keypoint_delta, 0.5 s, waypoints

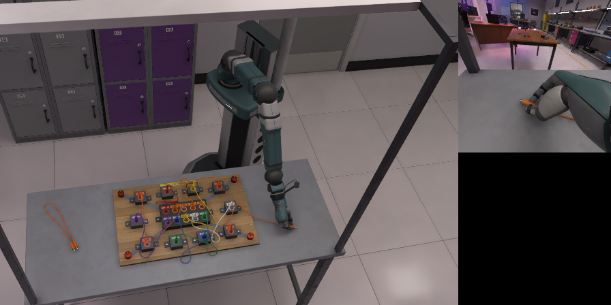R 449 1833 1119, 54 83 -15, -27 0 -96, 0, tips 16 37 123, 16 58 124, 7 45 63. Base. Camera 1846, 8 77 63, 100 -10 0

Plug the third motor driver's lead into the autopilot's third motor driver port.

R474529513544450452537450454t501508497i500493498m500500500 B500500500
